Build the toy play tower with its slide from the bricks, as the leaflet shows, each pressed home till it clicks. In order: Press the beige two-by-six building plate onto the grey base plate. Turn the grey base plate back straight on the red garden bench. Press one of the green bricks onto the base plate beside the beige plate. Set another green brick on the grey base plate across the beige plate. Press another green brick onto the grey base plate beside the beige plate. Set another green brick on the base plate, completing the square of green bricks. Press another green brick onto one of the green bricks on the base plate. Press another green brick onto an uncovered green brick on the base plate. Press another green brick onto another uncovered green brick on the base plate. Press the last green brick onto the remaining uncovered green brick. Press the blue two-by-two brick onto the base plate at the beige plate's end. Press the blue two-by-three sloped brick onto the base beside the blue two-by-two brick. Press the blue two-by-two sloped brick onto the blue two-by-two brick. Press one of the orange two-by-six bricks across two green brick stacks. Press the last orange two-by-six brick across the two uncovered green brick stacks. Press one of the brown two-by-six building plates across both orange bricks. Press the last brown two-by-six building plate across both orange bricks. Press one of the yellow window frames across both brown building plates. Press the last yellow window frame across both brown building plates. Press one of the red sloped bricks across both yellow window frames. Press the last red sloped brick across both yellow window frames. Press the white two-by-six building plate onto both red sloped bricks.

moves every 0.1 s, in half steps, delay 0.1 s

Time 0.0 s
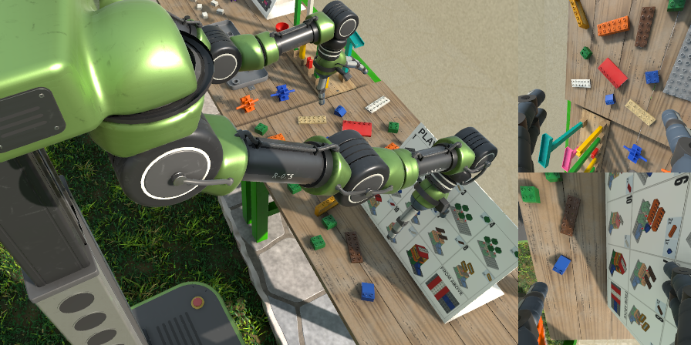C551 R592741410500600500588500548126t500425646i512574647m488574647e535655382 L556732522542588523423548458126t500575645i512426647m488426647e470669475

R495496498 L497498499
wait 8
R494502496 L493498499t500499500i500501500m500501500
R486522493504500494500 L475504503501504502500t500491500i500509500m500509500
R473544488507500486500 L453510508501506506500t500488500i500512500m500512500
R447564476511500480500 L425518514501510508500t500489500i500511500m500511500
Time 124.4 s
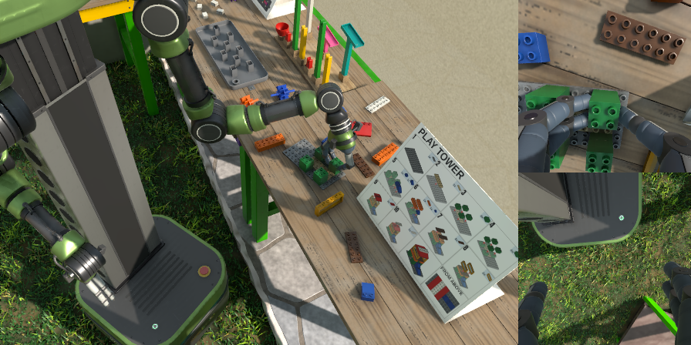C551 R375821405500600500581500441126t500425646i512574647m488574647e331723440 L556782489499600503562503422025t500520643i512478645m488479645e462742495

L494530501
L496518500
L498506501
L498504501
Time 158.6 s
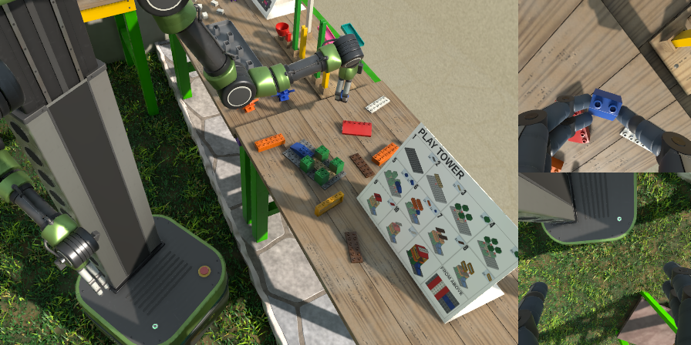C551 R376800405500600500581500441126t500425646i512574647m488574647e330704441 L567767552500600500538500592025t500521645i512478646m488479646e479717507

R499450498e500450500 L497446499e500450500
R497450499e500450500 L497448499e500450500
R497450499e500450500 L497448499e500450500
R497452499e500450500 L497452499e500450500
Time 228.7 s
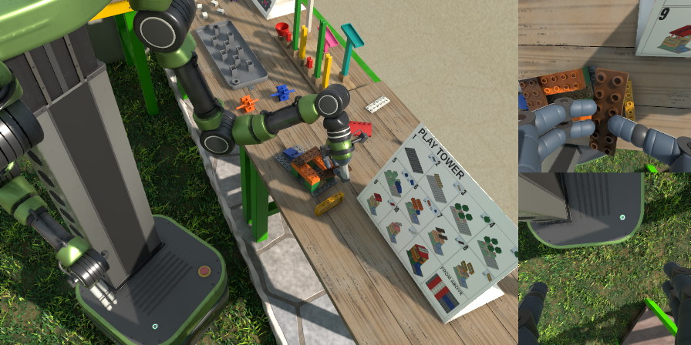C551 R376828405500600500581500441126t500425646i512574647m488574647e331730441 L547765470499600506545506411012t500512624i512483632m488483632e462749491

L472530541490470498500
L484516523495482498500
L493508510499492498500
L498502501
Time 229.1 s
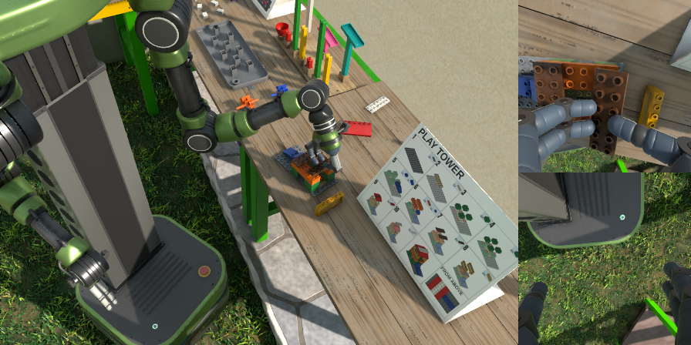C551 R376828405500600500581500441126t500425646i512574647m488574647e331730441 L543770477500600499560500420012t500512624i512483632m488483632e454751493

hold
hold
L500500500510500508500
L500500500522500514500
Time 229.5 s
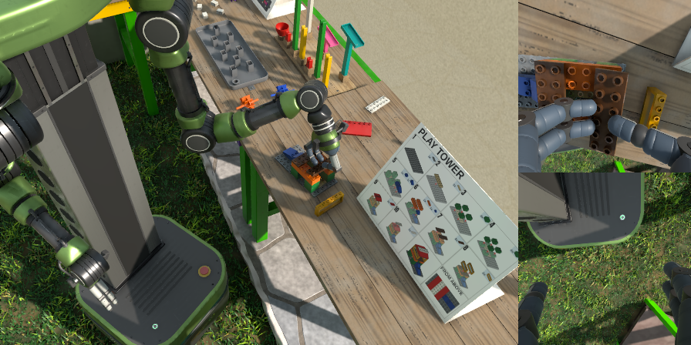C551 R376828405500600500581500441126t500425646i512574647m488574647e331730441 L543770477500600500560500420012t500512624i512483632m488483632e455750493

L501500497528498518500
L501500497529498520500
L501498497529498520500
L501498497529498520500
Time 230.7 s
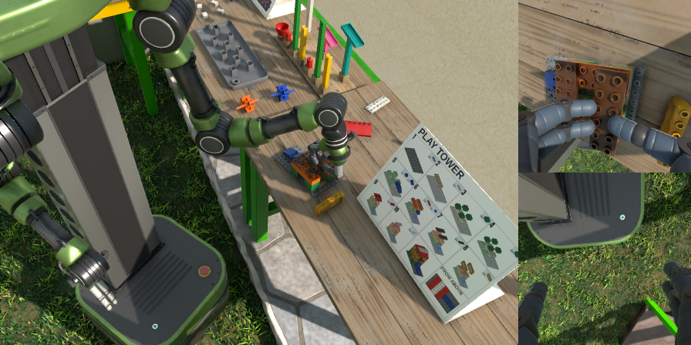C551 R376828405500600500581500441126t500425646i512574647m488574647e331730441 L542772477481594528558533426012t500512624i512483632m488483632e465748489

L500512500
L500508500
L500506500
L498506501
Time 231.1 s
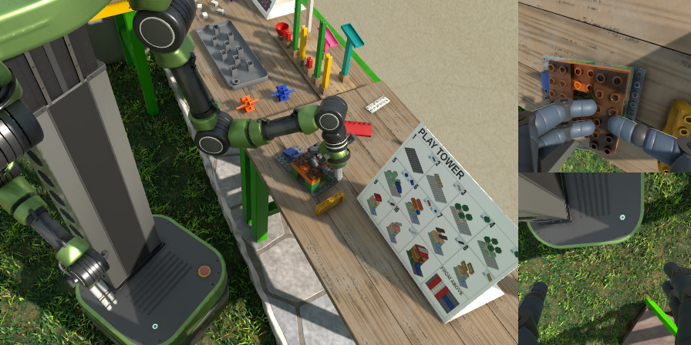C551 R376828405500600500581500441126t500425646i512574647m488574647e331730441 L543774477480594528558534426012t500512624i512483632m488483632e465748489

L498506501
L498512501
L498518501
L496522500t500488494
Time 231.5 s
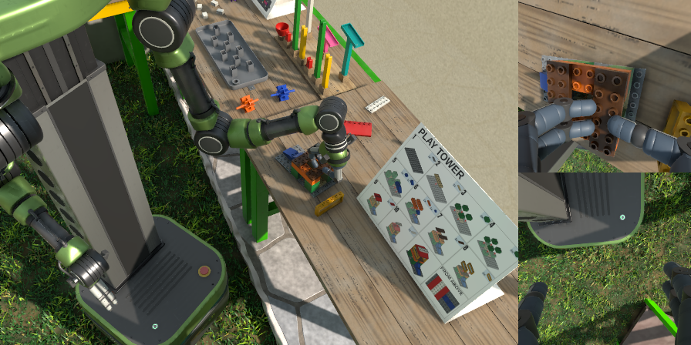C551 R376828405500600500581500441126t500425646i512574647m488574647e331730441 L543774477481594528558534426011t500511623i512483632m488483632e465748489

L496528500
L496530500
L494534501
L495534502
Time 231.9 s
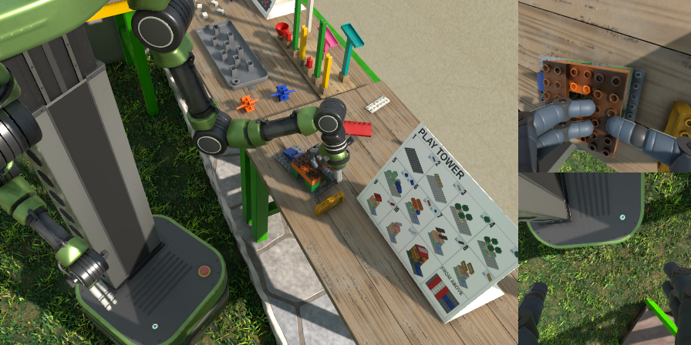C551 R376828405500600500581500441126t500425646i512574647m488574647e331730441 L543775477481594528558534426012t500510622i512482631m488482631e465748489

L495530502
L495518502
L496506502
L496504502
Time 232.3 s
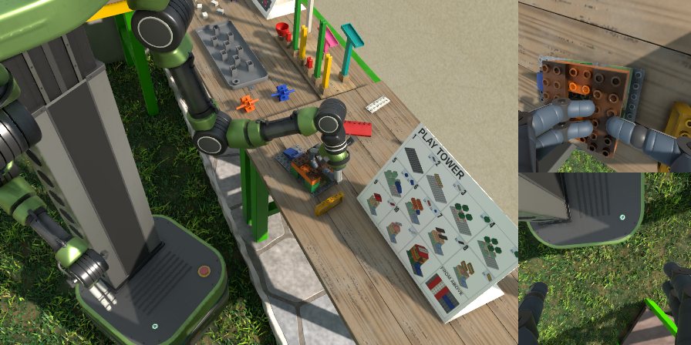C551 R376828405500600500581500441126t500425646i512574647m488574647e331730441 L543775477481594528558534426012t500510622i512482631m488482631e465749489

hold
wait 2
L496504502t500492496i500515491m500514492
L496502502t500501502i500506496m500505496
L498498501t500513505i500495498m500495498
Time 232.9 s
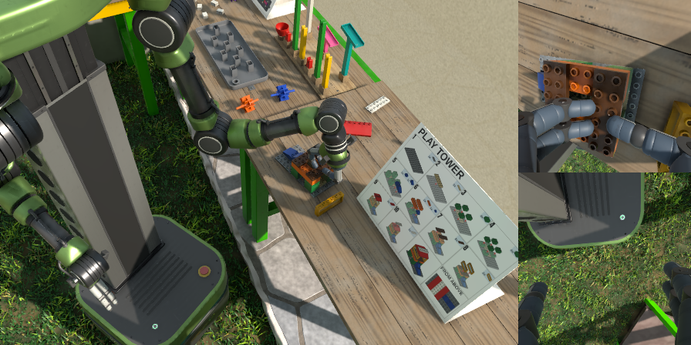C551 R376828405500600500581500441126t500425646i512574647m488574647e331730441 L543775477481594528558534426012t500511623i512483631m488482631e465749489

L500494500t500517506i500490499m500491499
L499494498t500519507i500489500m500490501
L499494498t500518506i500493501
L499486498t500517505i500498500m500497500
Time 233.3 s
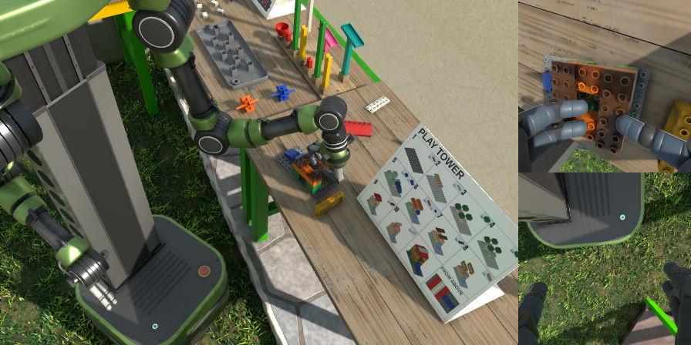C551 R376828405500600500581500441126t500425646i512574647m488574647e331730441 L542773477481594528558534426032t500522626i512473631m488473631e465748489

L502474499t500516505
L500462500t500513504
L500454500
L497464499t500501501
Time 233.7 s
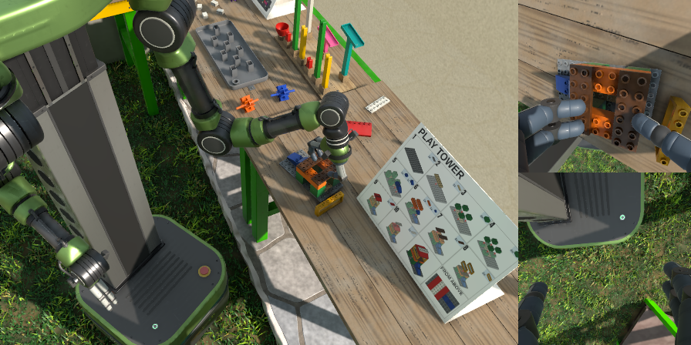C551 R376828405500600500581500441126t500425646i512574647m488574647e331730441 L543768477480594528558534426048t500538632i512473630m488473630e468748489

L497480499t500498500
Lt500495499
Lt500494499
Lt500493498
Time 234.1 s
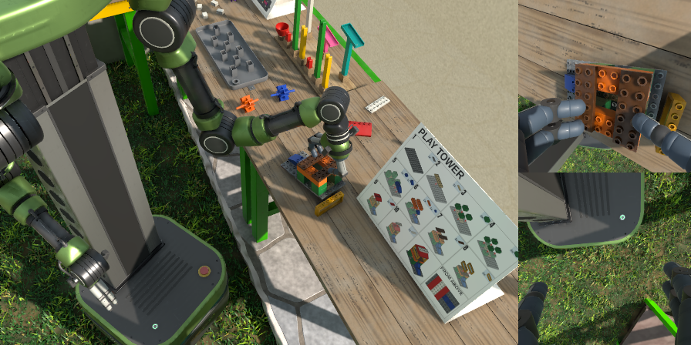C551 R376828405500600500581500441126t500425646i512574647m488574647e331730441 L543765477480594528558534426045t500535631i512473630m488473630e469747488

Lt500493498
Lt500494498
Lt500495499
hold
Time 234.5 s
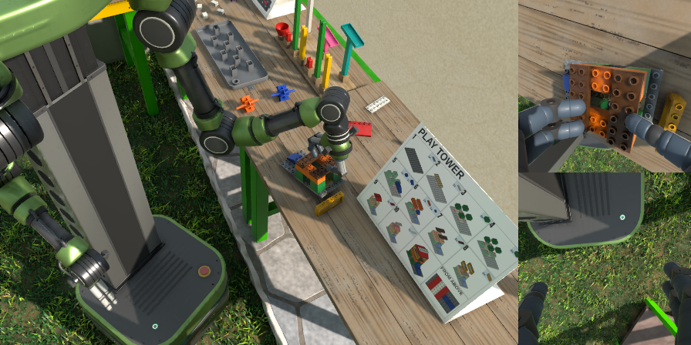C551 R376828405500600500581500441126t500425646i512574647m488574647e331730441 L543765477480594528558534426039t500528630i512473630m488473630e469747488

hold
hold
hold
L498504501499500498500
L497508503496500495500
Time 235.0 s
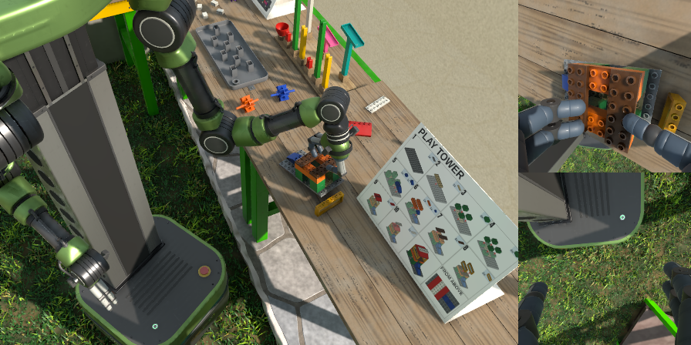C551 R376828405500600500581500441126t500425646i512574647m488574647e331730441 L543766477481594528558534426037t500527630i512473630m488473630e469748488

L495514504
L495514504494500496500t500500499
L495518504493500494500
L495518504493500494500
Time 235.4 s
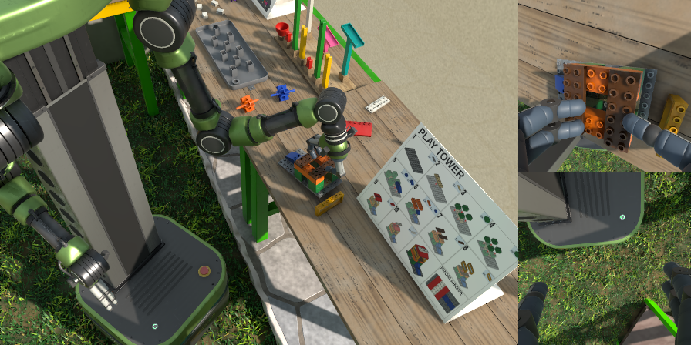C551 R376828405500600500581500441126t500425646i512574647m488574647e331730441 L542768477483595525559530425037t500527629i512473630m488473630e465748490

L494520505493500494500
L494518505493500494500t500501500
L495516504495500494500
L497514503496500495500
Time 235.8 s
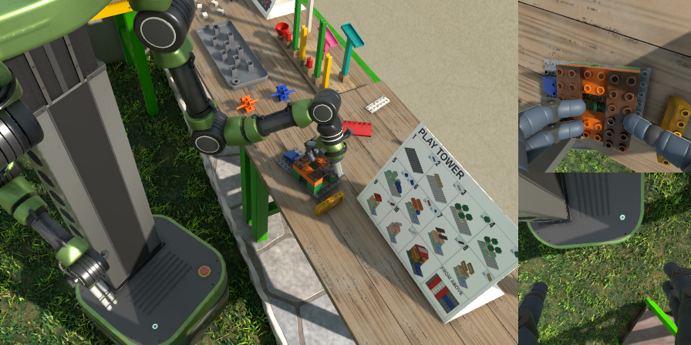C551 R376828405500600500581500441126t500425646i512574647m488574647e331730441 L542772478486597521560525424038t500528629i512473630m488473630e461749491

L496510502497500497500
L496508502497500497500t500500501
hold
Lt500501502
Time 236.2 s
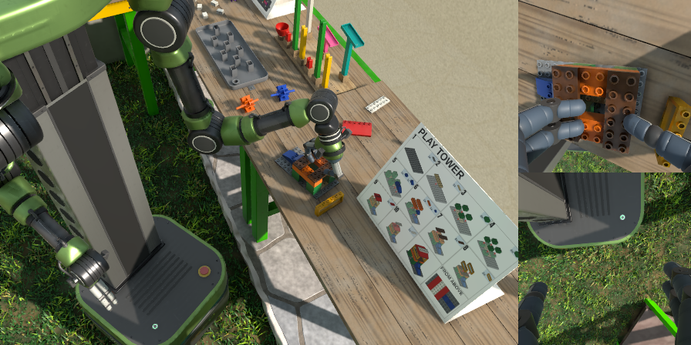C551 R376828405500600500581500441126t500425646i512574647m488574647e331730441 L542773478489598518560521423037t500527628i512473630m488473630e459750491

Lt500502502
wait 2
L494508505499500498500t500513507i500491505m500492505
L491508509496500495500t500521517i500487514m500488514
L488502512493500494500t500522518
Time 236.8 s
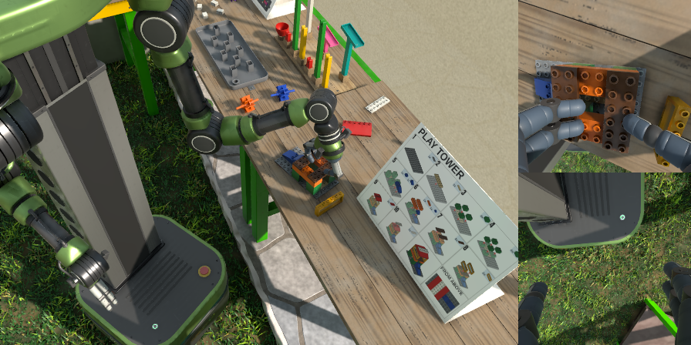C551 R376828405500600500581500441126t500425646i512574647m488574647e331730441 L541773478490598517561520423042t500528630i512469634m488469633e458750492

L487500515494500496500
L489508514496500500500t500521508i500496503m500496503
L492510510498500501500t500518504
L495512504501500502500t500517502
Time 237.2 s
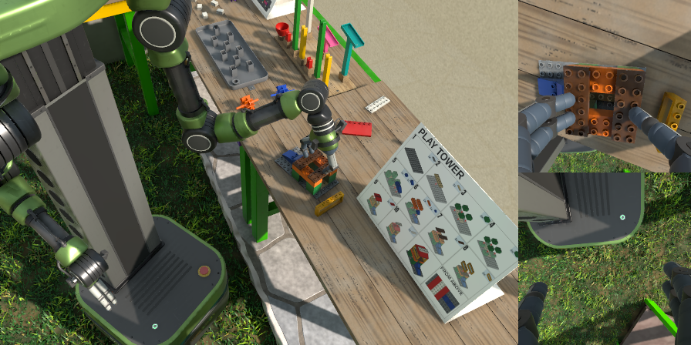C551 R375828405500600500581500441126t500425646i512574647m488574647e331730441 L540769480495599511561512422061t500538645i512459644m488460644e455750493

Lt500515500
Lt500514499
Lt500507498
Lt500499498
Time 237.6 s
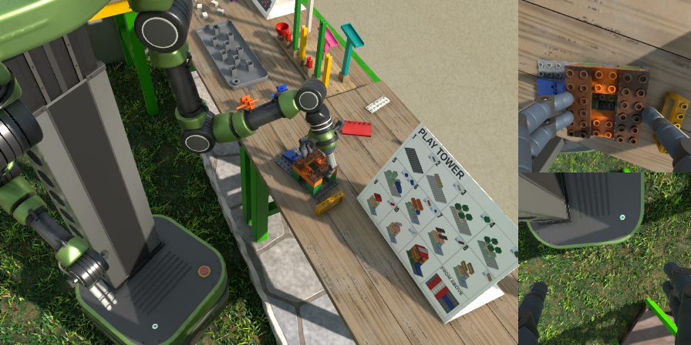C551 R376828405500600500581500441126t500425646i512574647m488574647e331730441 L539771481495599511561512422080t500555646i512457645m488457645e454751493

Lt500491498
L498498501t500490499
Lt500491499
Lt500493499
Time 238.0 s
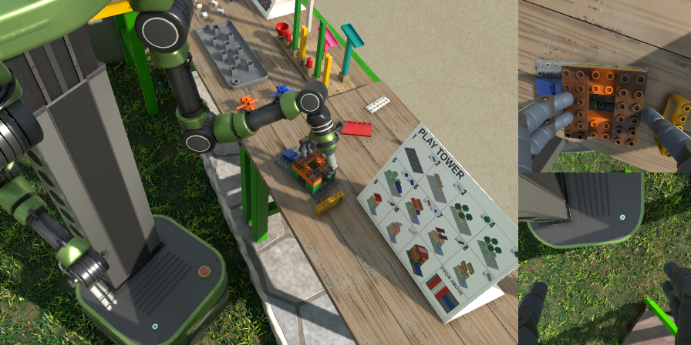C551 R376828405500600500581500441126t500425646i512574647m488574647e331730441 L539771481494599511561513422073t500548644i512457645m488457645e454751493

hold
hold
Lt500498500
hold
L501496497
